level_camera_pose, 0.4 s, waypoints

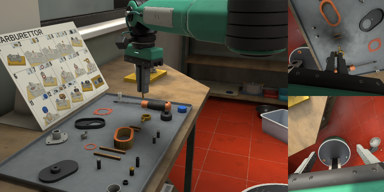R 336 145 1359, 0 100 0, 60 0 80, 110. L -1 279 825, 0 100 -1, -69 1 72, 8. Base. Camera 404, 0 34 94, 100 -1 0
R584536590500600500560500580110 L500570456500600499431501572008 B500500500

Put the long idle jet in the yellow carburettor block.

L502567492501600500422501562000
